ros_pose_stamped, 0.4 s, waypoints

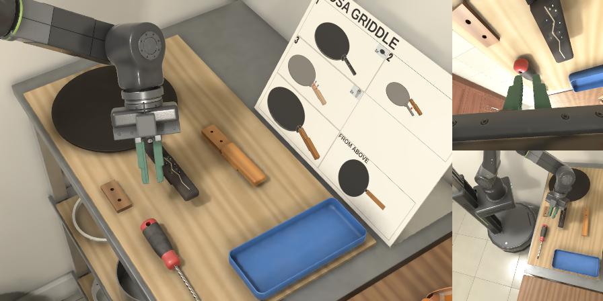R 385 -371 100, -42 -36 -83, 64 -76 0, 14. Camera -215 -880 996, 58 35 -73, 52 -86 0
pose: {position: {x: 0.3849, y: -0.3707, z: 0.0996}, orientation: {x: 0.899, y: 0.328, z: -0.272, w: 0.101}}
gripper: {position: 0.0138}

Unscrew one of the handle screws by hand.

pose: {position: {x: 0.4417, y: -0.3349, z: 0.1009}, orientation: {x: 0.977, y: 0.191, z: -0.095, w: 0.019}}
